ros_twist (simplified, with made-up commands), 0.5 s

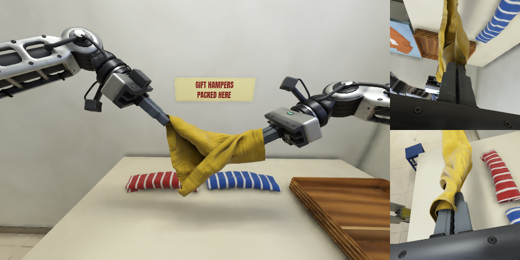R 420 -134 307, 2 86 -51, 100 -1 2, 2. L 438 74 364, -2 -72 -70, 100 -3 0, 2. Base. Head 0 20. Camera 133 0 448, 94 0 -34, 0 -100 0

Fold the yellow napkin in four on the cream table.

right_twist: {linear: {x: 0.000, y: 0.000, z: -0.003}, angular: {x: 0.02, y: 0.04, z: -0.03}}
right_gripper: {position: 0.000}
left_twist: {linear: {x: -0.001, y: 0.002, z: 0.008}, angular: {x: 0.02, y: 0.00, z: -0.02}}
left_gripper: {position: 0.000}
cmd_vel: {linear: {x: 0.000, y: 0.000}, angular: {z: 0.000}}
head: {pan: 0.00, tilt: 0.00}
